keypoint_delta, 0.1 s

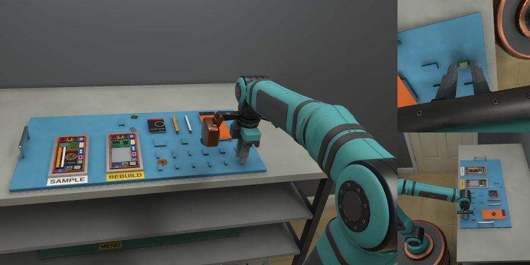R 183 674 894, 0 100 0, 22 0 -98, 24. Camera 710, 4 55 83, 100 -8 0

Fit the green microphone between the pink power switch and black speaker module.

R500502500
